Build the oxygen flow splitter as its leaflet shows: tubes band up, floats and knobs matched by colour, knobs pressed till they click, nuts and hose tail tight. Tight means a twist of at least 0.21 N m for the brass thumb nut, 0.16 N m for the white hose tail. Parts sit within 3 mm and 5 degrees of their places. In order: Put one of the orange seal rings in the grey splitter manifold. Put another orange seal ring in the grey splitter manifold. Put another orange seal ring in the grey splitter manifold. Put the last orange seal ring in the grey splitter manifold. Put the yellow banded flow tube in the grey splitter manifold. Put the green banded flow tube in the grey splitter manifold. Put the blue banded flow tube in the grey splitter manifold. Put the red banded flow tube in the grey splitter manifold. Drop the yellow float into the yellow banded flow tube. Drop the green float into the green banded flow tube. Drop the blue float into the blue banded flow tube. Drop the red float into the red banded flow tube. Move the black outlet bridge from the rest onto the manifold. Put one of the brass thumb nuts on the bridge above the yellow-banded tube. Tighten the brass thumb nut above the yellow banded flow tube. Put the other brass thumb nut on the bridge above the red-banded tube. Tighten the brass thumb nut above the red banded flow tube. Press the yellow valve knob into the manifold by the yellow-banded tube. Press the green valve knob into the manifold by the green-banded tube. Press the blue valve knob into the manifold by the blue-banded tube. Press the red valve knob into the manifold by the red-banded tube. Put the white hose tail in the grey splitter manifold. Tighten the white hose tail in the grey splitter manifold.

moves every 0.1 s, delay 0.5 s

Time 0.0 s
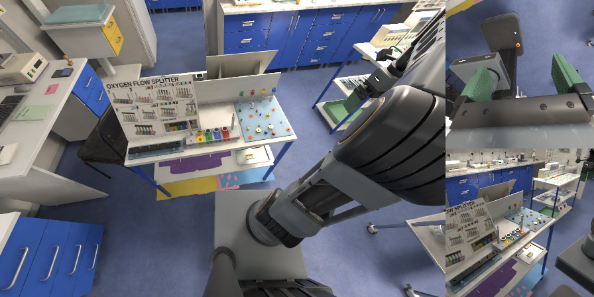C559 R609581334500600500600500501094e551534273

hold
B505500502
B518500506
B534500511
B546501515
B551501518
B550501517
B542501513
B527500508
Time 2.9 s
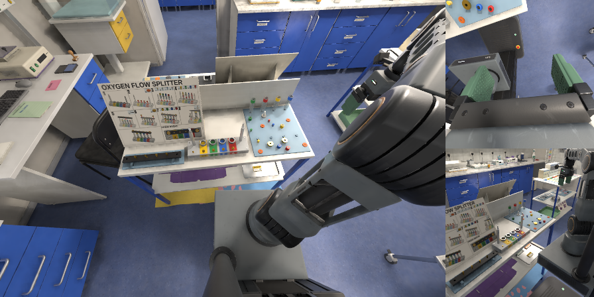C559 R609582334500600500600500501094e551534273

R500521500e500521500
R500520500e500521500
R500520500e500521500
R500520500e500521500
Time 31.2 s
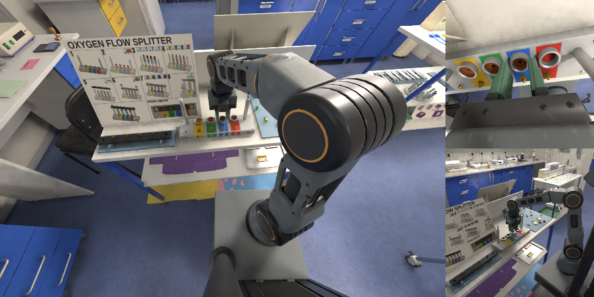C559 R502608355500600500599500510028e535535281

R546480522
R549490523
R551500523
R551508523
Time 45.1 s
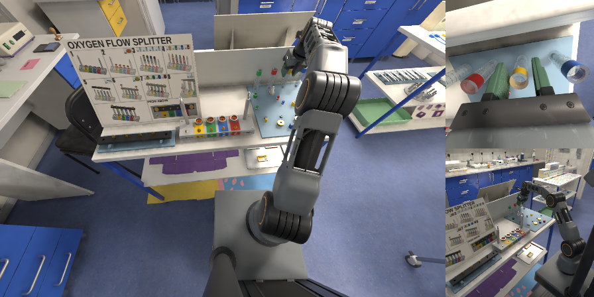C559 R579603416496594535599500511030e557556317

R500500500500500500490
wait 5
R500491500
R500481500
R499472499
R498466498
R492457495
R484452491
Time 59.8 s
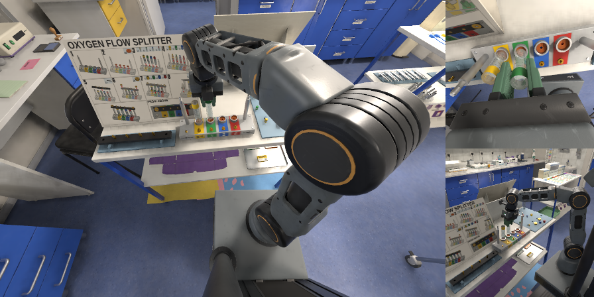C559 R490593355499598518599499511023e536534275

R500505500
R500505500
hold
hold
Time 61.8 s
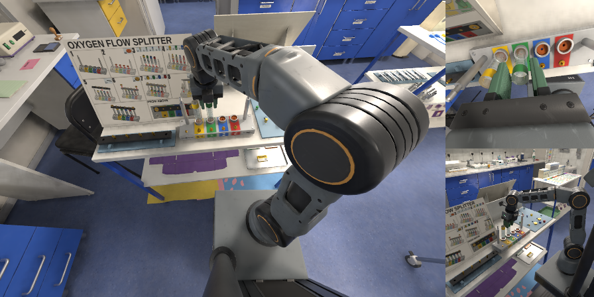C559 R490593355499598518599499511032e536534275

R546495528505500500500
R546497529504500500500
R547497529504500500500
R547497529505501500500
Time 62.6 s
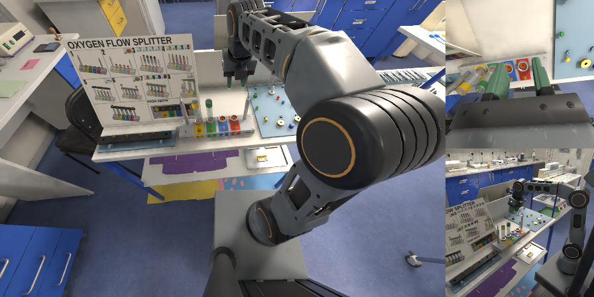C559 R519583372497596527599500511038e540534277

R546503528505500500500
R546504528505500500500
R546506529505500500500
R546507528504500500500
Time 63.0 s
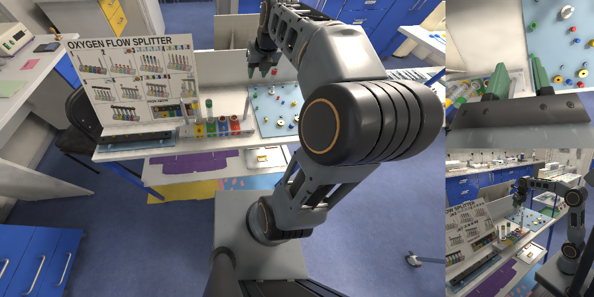C559 R539582384496594533599500511038e543536284

R546507528504500500500
R546507528505501500500
R545508528505501501500
R544509528504500501500
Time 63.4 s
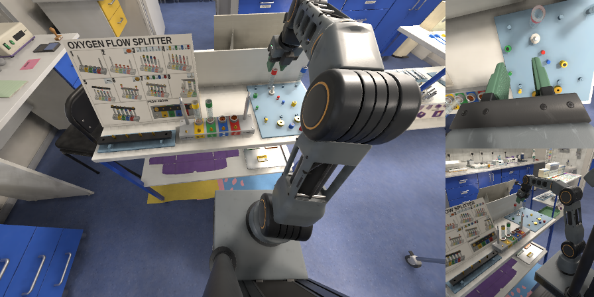C559 R558583396496592539599500511038e548539294

R541510526504500500500
R534510522504500500500
R524510515
R514509509502500500500
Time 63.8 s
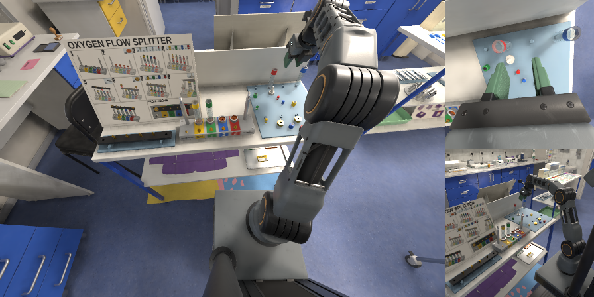C559 R578586407496589545599500510038e556546306

R506505504
hold
hold
hold
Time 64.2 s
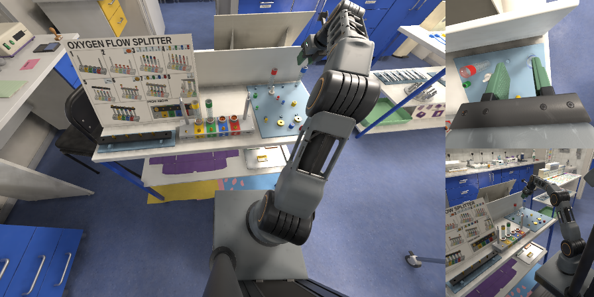C559 R593589416495587549599500511038e563554314

hold
hold
R500506499
R500513499
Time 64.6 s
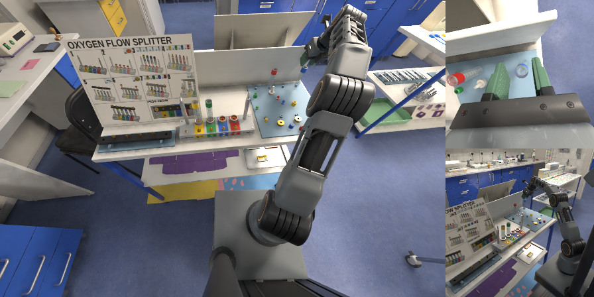C559 R596592419495586550599500511038e565557317

R501516499
R501515499499500499500
R500514499
R499513500500500500500
R500511500
R501509500
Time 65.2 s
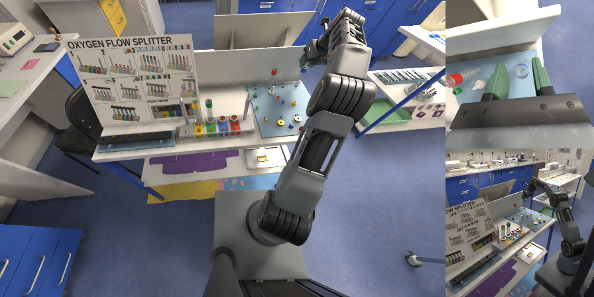C559 R596594418495586550599500511038e565557316

R500506500
hold
hold
R500500500500500500479
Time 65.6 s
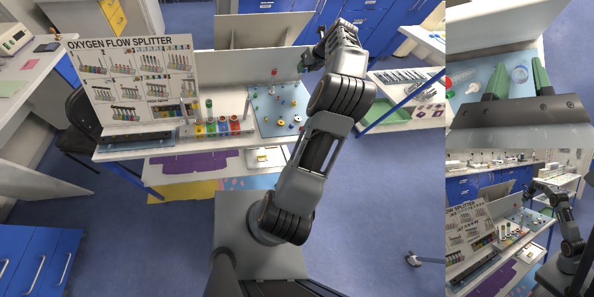C559 R596601418495587550599499511038e565557316

hold
hold
hold
hold
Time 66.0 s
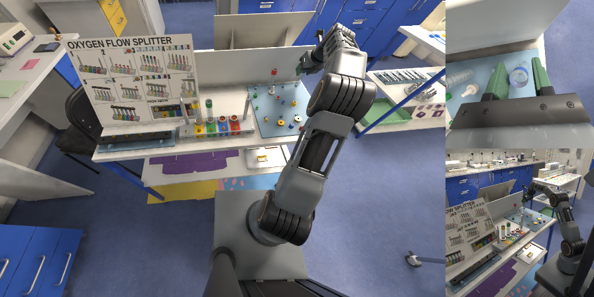C559 R596603418495587550599499511038e565557316

hold
hold
hold
R500491500500500500490
R499482499
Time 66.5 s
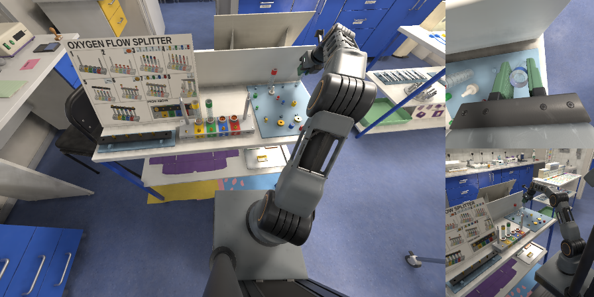C559 R596603418495587550599499511024e565557316

R496476497
R490475493
R477473485
R466472477
R459473473
R457476472
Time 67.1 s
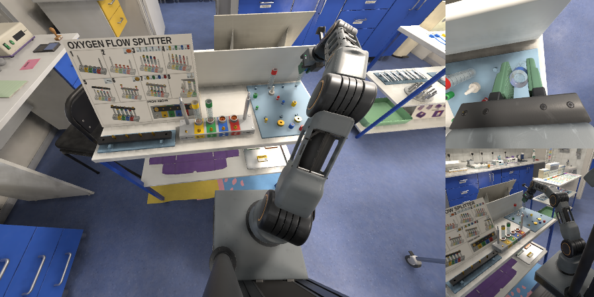C559 R596599418495587550599499511023e565556316

R456477471
R456477471
R456477471
R457477471
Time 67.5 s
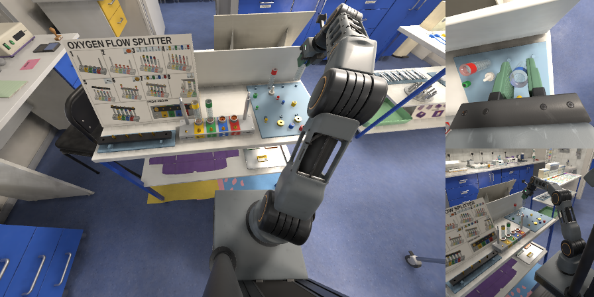C559 R587588412495586550599499511023e559549308

R457477471
R456477471
R455479471
R455481471
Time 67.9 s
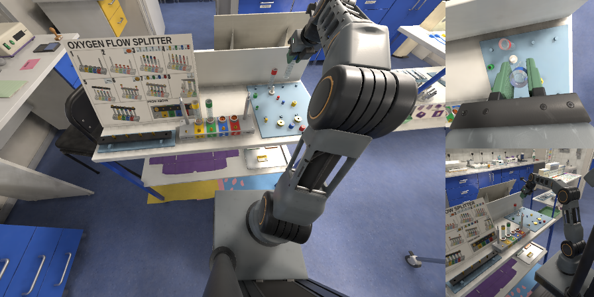C559 R569578401495586550599499511023e550539293

R454485470
R453491470
R453499469
R453506469
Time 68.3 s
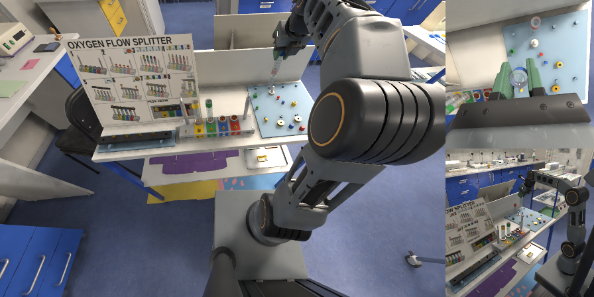C559 R551569388495586550599499511023e544535279

R455514470
R457522472
R464530477
R471535481
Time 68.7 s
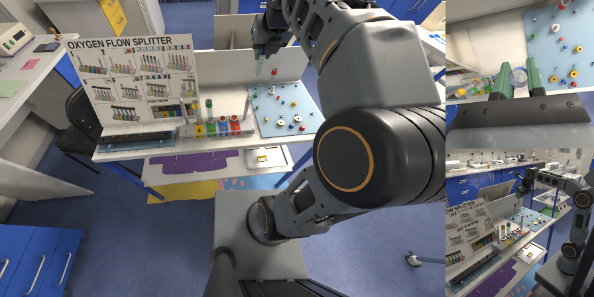C559 R528562374496586550599499511023e543533265

R479539487
R486539491
R493532496
R498521498
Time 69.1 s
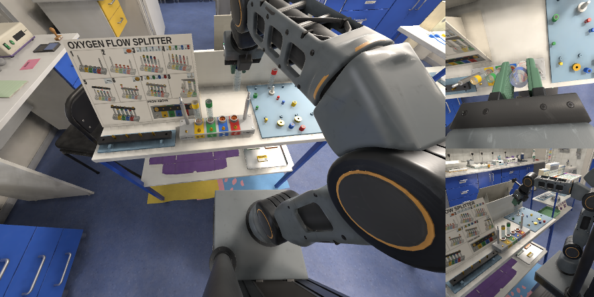C559 R510569362495586550599499511023e545533259

R500511499
R500503500
hold
hold
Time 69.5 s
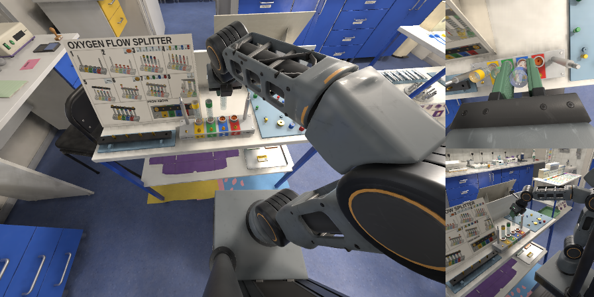C559 R502585357495586550599499511023e546533259

hold
R501502500
R501505500
R500506500
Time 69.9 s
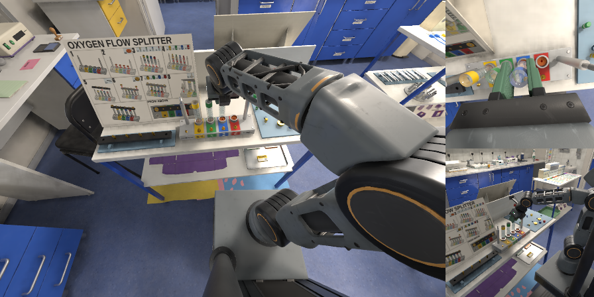C559 R502589357495586550599500511023e546533259

R500506500
R500505500
R500505500
R500506500
R500506500
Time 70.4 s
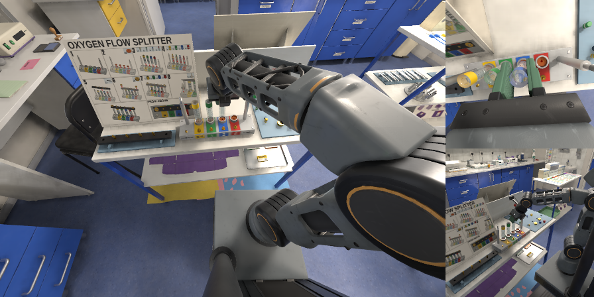C559 R502591357495587550599500511023e546533259

R500506500
R500505500
R500505500
R500504500
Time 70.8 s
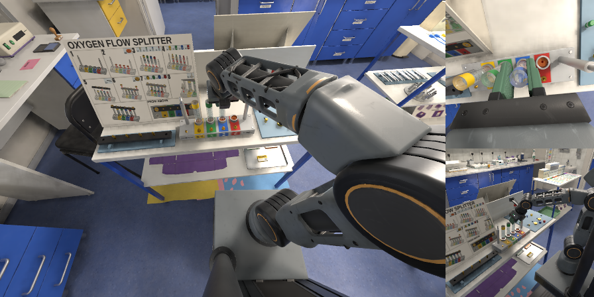C559 R502593357495586550599500511023e546533260

R500503500
hold
hold
R500501500500500500510
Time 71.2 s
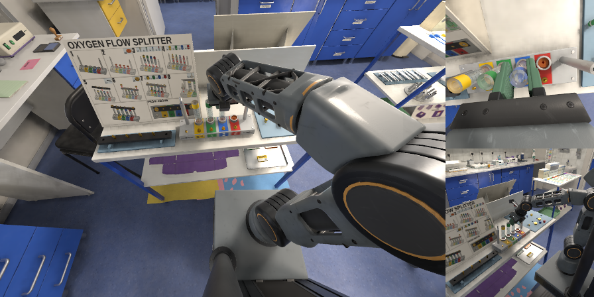C559 R502596357495586550599500511023e545533260

R500501500500500500509
hold
hold
hold
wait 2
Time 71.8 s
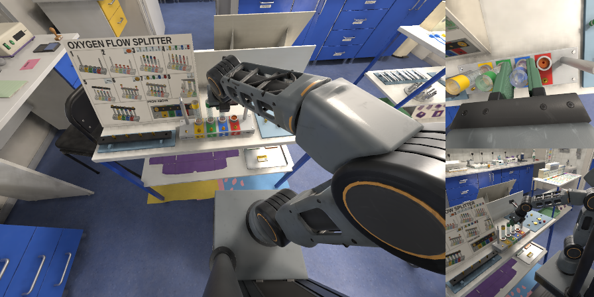C559 R502596357495586550599500511023e545533260

hold
R501489500
R501478500
R503474502
R506477507499500500506
R518482518497500499500
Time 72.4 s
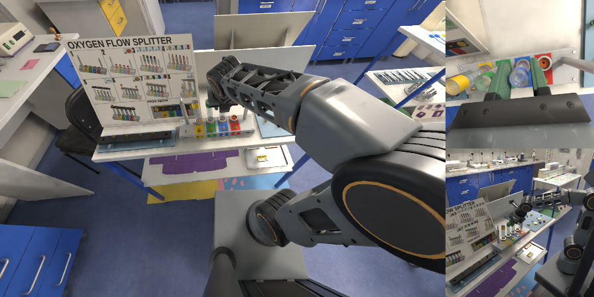C559 R502596357495586550599500511032e545533260

R529486528495500499500
R537491536495500500500
R539494538496500500500
R540497539496501499500
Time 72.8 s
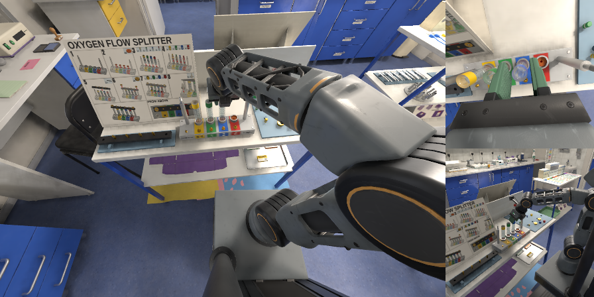C559 R502589357495586550599500511032e546533259

R540498539495501499500
R540501539495500499500
R540504539496500499500
R540506539496500499500
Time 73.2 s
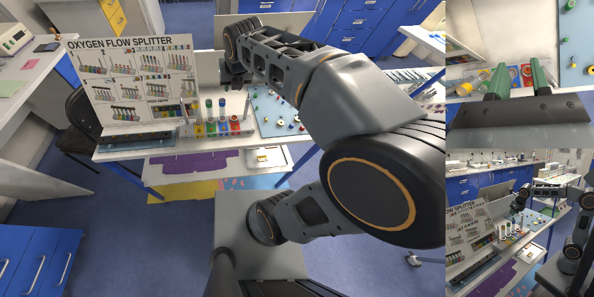C559 R513583368495589545599500511038e543533265

R540508539496500499500
R539511538496500499500
R539512537496500499500
R536513534496501499500
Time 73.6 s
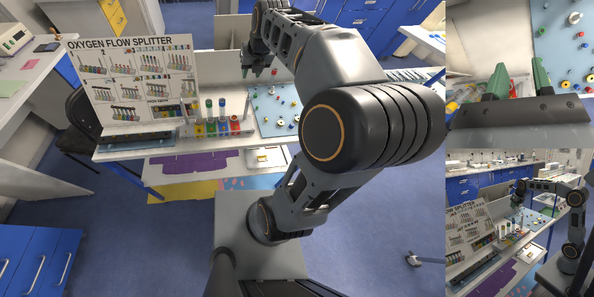C559 R530582384496592538599500511038e541535281

R531514530496501499500
R521513521
R512511513499500500500
R505506505
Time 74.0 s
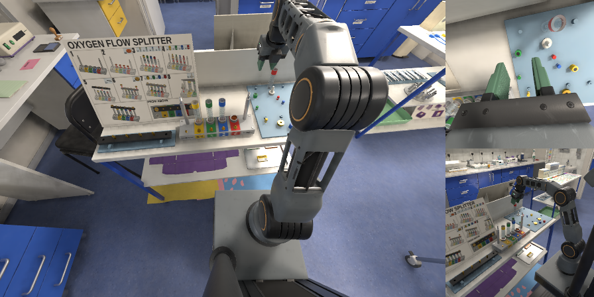C559 R547585400497595532599500511038e544542300

hold
R500500500
hold
R500501500
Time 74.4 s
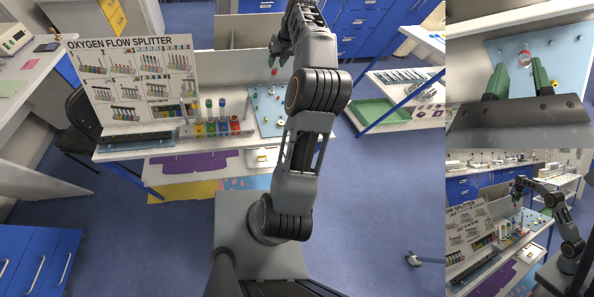C559 R561592413498597526599500510038e550554317

R500508500
R499516501
R499519501
R500517501501500500500
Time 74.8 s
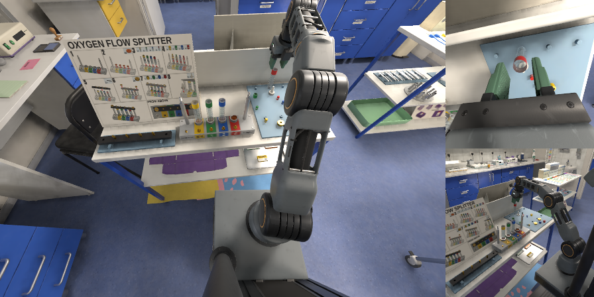C559 R562593414498597526599500511038e550555318

R500515500
R500513500
R500508500
hold
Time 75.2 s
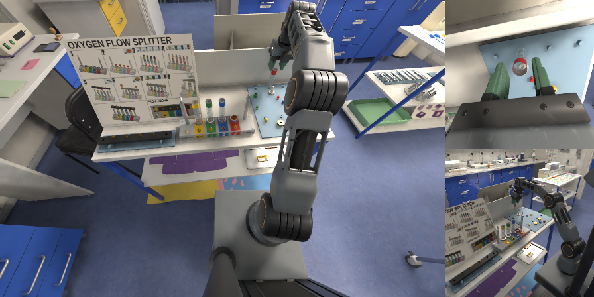C559 R562596414498597526599500511038e550554317

hold
R500499500500500500479
hold
hold
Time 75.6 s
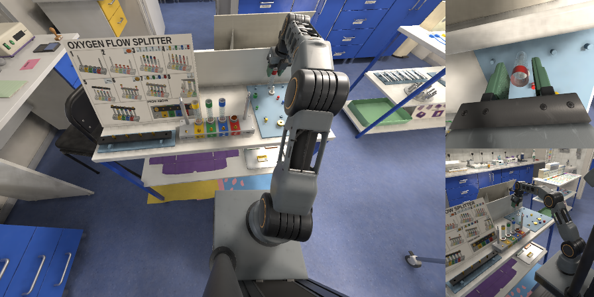C559 R562603414498596527599500511038e550554317

hold
hold
hold
hold
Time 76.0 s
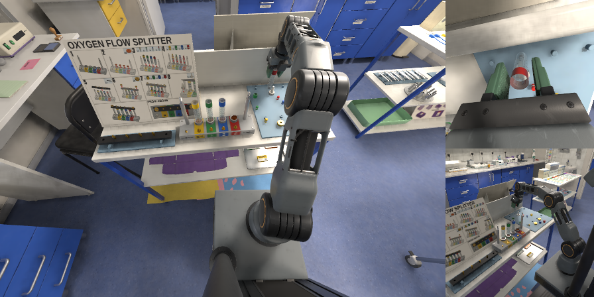C559 R562603414498596527599500511038e550554317

hold
hold
R500500500500500500490
hold
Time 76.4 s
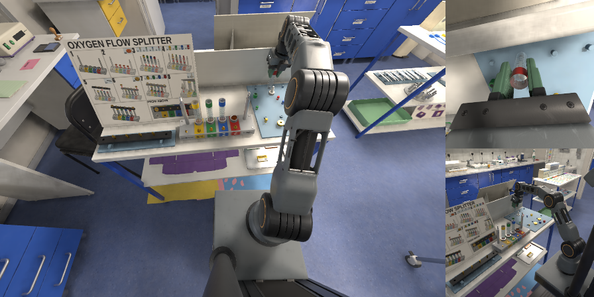C559 R562603414498596527599500511023e550554317

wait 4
R500491500
R500482499
R499473498
R496469495
R488464486
R480461476
R473464468
R470470464499500500500
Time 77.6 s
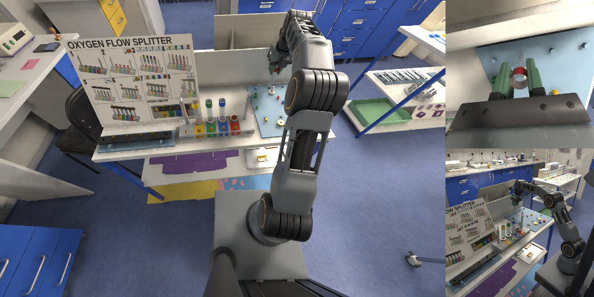C559 R562599414498596527599500511023e550554317

R468475461
R467477460
R466479459
R466481459
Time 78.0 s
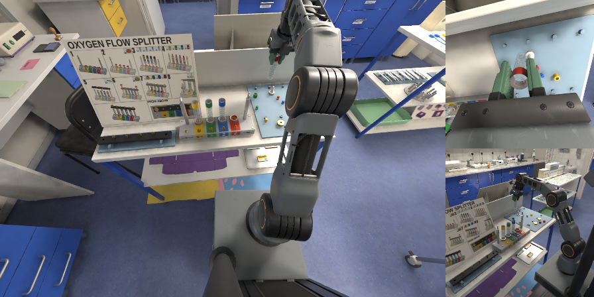C559 R555583407498596527599499510023e548549312

R465485458
R465490457
R464499457
R466509459
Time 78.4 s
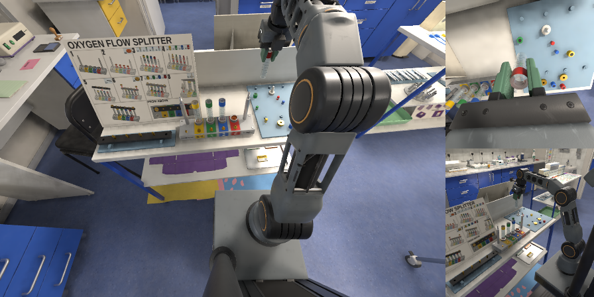C559 R540571388498596527599499510023e542538291

R471522466
R477533473
R485539482499500500500
R491539489
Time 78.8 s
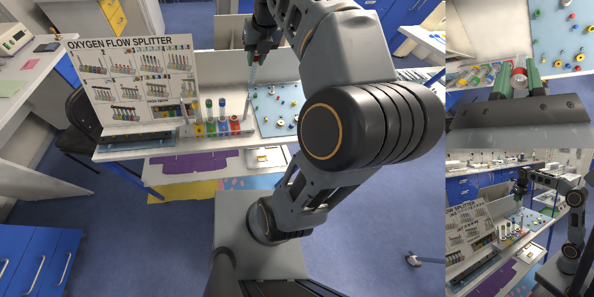C559 R525567371498596527599499510023e541534275

R496531496
R499522499
R500511500
hold
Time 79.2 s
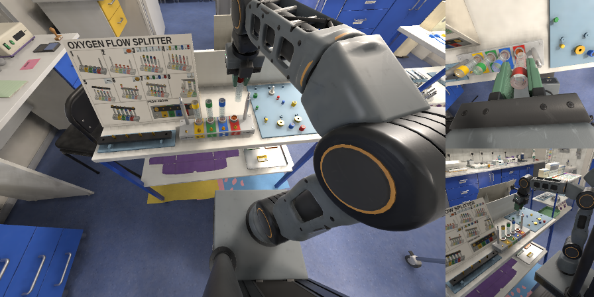C559 R515578359498596527599499510023e542533266

hold
hold
R500501500
R500503500
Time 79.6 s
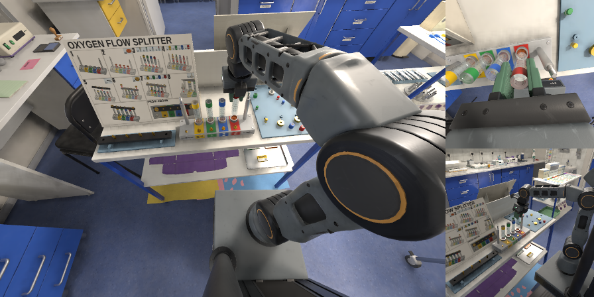C559 R514589358498597526599499510023e543533265

R500505500
R500506500
R500506499501500500500
R500506499
R500505500
R501506501
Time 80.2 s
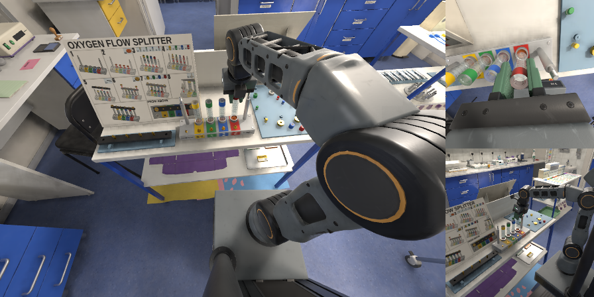C559 R514590358498597526599499510023e543533265

R501506500
R500505500
R500505500
R500505500
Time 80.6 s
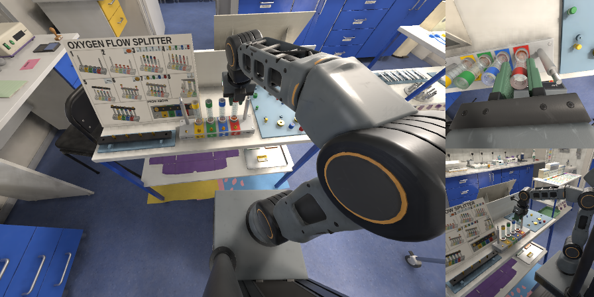C559 R514593358498596527599499510023e543533265

R500504500
hold
hold
R500501500500500500510
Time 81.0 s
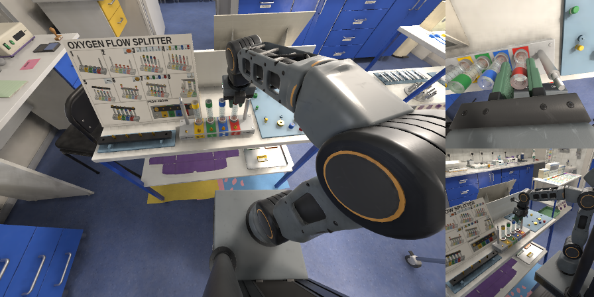C559 R514595358498596527599499510023e543533265

R500501500500500500509
hold
hold
hold
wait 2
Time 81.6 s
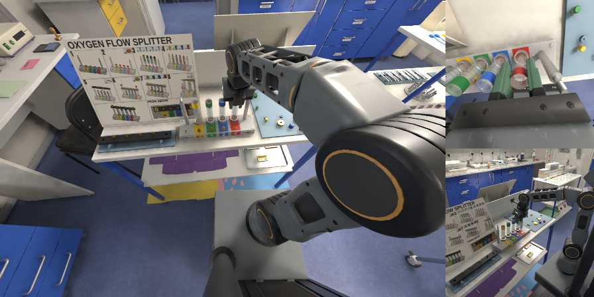C559 R514597358498596527599499510023e542533265

hold
R500489500
R500479500
R501471500499500500500
R503468500497500500500
R513466499494500500500
